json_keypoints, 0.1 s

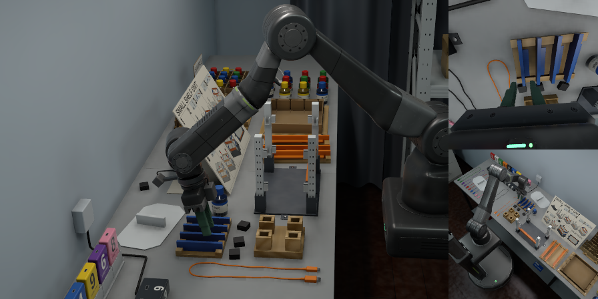R 601 89 79, -21 0 -98, 0 -100 0, 28. Base. Camera 283 1454 936, 17 -89 -42, -98 -17 -5
{"arm": {"points": [625.6, 89.1, 196.5, 600.4, 112.8, 79.1, 600.6, 64.8, 79.2]}, "base": [0.0, 0.0, 0.000]}

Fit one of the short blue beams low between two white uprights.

{"arm": {"points": [625.6, 88.9, 190.8, 600.5, 112.6, 73.4, 600.7, 64.5, 73.5]}, "base": [0.0, 0.1, 0.001]}
